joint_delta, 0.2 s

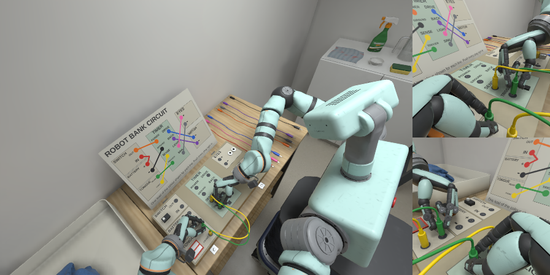R joints 124 18 -84 104 63 -52 142, 390 274 906, -28 62 -73, 91 41 0, 2, tips 13 28 105, 13 49 107, 5 36 62. L joints 137 128 -124 109 -56 83 131, 390 369 905, -37 -57 -73, -84 55 0, 3, tips 13 -28 105, 13 -49 107, 5 -37 62. Torso joints 104. Base. Camera 221 446 1568, 48 -43 -77, -74 -67 -9

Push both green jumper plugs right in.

R500500500500500500500498t501514495i503485493m500500498 L500500500500500500500498t502479491i504522488m500500497 B500500500
